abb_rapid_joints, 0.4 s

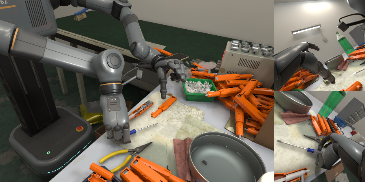R joints 88 33 -102 75 63 -74 115, 710 -106 761, 1 0 -100, 71 -70 1, 0, tips 17 33 107, 25 56 109, 6 45 64, -14 43 56. L joints 58 52 -70 84 113 23 -27, 774 103 852, 69 -49 -53, -52 18 -84, 73, tips 33 14 121, 30 -110 121, 6 -40 65, -13 -38 59. Torso joints 513. Camera 956 -388 1192, -46 67 -57, 82 58 2
T_ROB_R: MoveAbsJ [87.9,32.7,-102.5,74.7,62.8,-73.7,115.3], vmax, fine, tool0;
T_ROB_R: g_MoveTo 0.3;
T_ROB_R: Set_thumb [16.9,33.4,107.5];
T_ROB_R: Set_index [24.7,55.9,108.7];
T_ROB_R: Set_middle [5.6,44.7,63.6];
T_ROB_R: Set_ring [-13.6,43.0,56.3];
T_ROB_L: MoveAbsJ [58.4,52.3,-69.8,84.3,113.2,22.5,-27.4], vmax, fine, tool0;
T_ROB_L: g_MoveTo 73.2;
T_ROB_L: Set_thumb [33.1,14.4,121.0];
T_ROB_L: Set_index [29.6,-110.4,120.7];
T_ROB_L: Set_middle [5.6,-40.2,64.5];
T_ROB_L: Set_ring [-13.0,-37.6,59.3];
Set_torso [513.0];

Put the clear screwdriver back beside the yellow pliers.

T_ROB_R: MoveAbsJ [87.5,32.2,-102.6,74.1,62.5,-73.4,115.4], vmax, fine, tool0;
T_ROB_R: g_MoveTo 0.0;
T_ROB_R: Set_thumb [20.3,46.3,101.6];
T_ROB_R: Set_index [23.7,41.8,97.8];
T_ROB_R: Set_middle [5.6,44.7,63.5];
T_ROB_R: Set_ring [-13.5,43.1,56.3];
T_ROB_L: g_MoveTo 73.3;
T_ROB_L: Set_thumb [32.9,14.8,120.8];
T_ROB_L: Set_index [29.6,-110.2,120.7];
T_ROB_L: Set_middle [5.6,-40.2,64.4];
T_ROB_L: Set_ring [-12.8,-37.7,59.2];
